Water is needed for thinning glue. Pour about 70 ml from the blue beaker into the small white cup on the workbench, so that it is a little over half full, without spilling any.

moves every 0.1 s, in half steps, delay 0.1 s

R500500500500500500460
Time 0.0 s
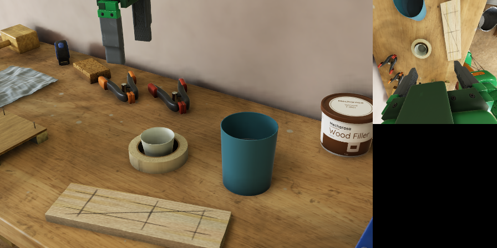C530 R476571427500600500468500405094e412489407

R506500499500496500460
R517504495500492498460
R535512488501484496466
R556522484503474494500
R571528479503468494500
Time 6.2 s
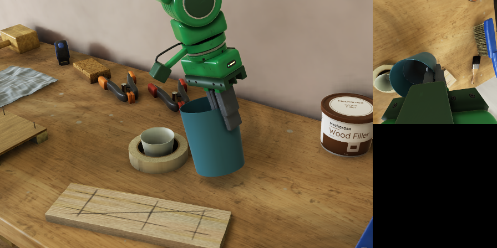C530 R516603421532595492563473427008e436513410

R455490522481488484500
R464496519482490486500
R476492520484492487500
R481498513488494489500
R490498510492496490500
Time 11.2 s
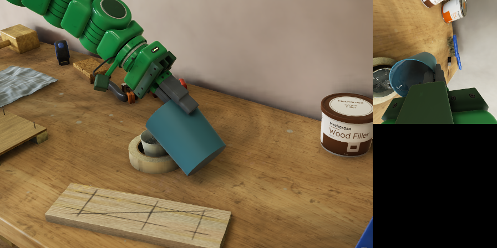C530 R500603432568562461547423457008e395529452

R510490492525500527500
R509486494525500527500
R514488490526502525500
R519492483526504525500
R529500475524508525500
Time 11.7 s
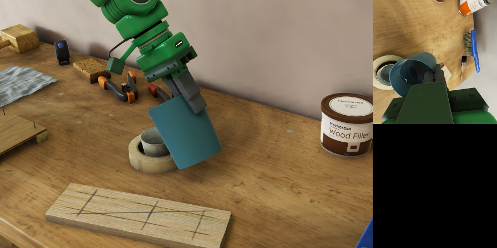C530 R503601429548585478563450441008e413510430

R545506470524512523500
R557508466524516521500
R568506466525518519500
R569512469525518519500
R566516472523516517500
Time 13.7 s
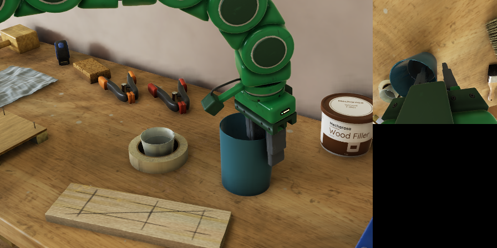C530 R532616415512598513553505416038e459531396

R498490498
R496476497
R493452493
R492426490
R490406488
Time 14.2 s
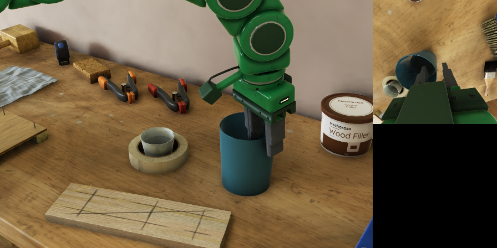C530 R531608414512598513553505416038e458528395

R488398488
R488414489e484470499
R493438493
R497468495
R498490500
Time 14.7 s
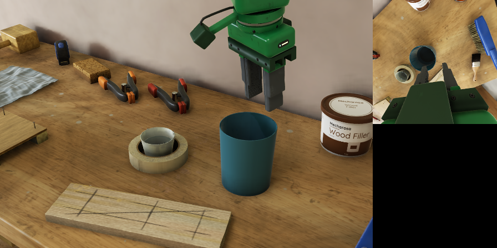C530 R529587411512598514553505416038e453519394

hold
R500498500
hold
hold
R500500500
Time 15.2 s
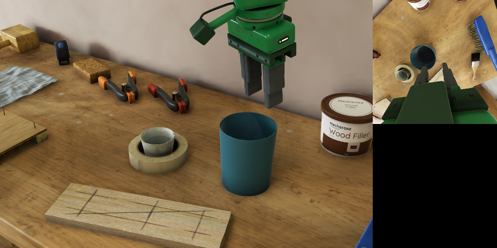C530 R528586411512598513553505416038e453518394

hold
hold
hold
hold
hold
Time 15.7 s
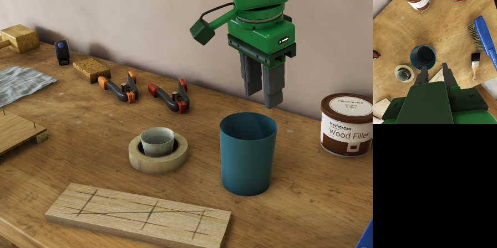C530 R528586411512598513553505416038e453518394

hold
hold
hold
hold
hold
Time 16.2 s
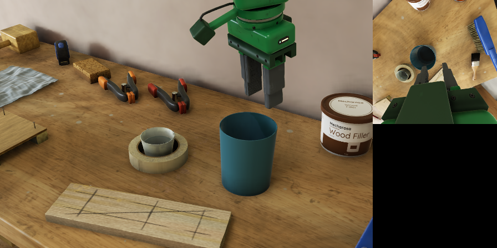C530 R528586411512598513553505416038e453518394

hold
hold
hold
hold
hold
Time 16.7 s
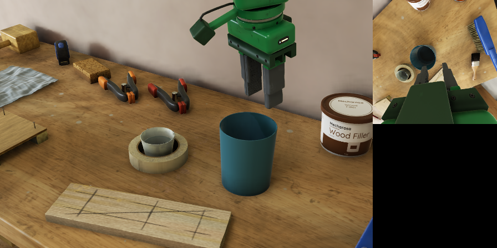C530 R528586411512598513553505416038e453518394

done
